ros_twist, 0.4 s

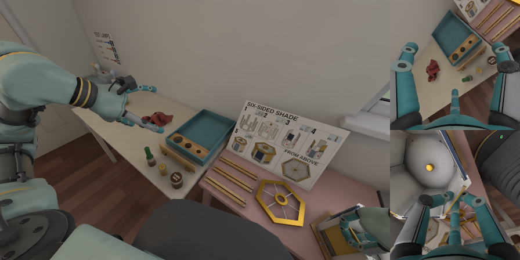R 316 -380 125, -1 1 -100, -19 98 1, 0, tips 0 -10 145, 4 3 145, -5 3 144. L 381 278 374, 66 -31 -68, -54 -83 -15, 142, tips 0 82 147, 71 -41 147, -71 -41 147. Base. Camera 103 26 608, 71 23 -66, 31 -95 0

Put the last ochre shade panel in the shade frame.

right_twist: {linear: {x: 0.000, y: 0.000, z: 0.004}, angular: {x: 0.00, y: 0.00, z: 0.00}}
right_gripper: {position: 0.000}
right_thumb: {thumb_x: 0.000, thumb_y: -0.076, thumb_z: 0.054}
right_index: {index_x: 0.087, index_y: 0.053, index_z: 0.094}
right_middle: {middle_x: -0.088, middle_y: 0.052, middle_z: 0.089}
left_twist: {linear: {x: 0.000, y: 0.000, z: 0.000}, angular: {x: 0.00, y: 0.00, z: 0.00}}
left_gripper: {position: 0.142}
left_thumb: {thumb_x: 0.000, thumb_y: 0.000, thumb_z: 0.000}
left_index: {index_x: 0.000, index_y: 0.000, index_z: 0.000}
left_middle: {middle_x: 0.000, middle_y: 0.000, middle_z: 0.000}
cmd_vel: {linear: {x: 0.000, y: 0.000}, angular: {z: 0.000}}
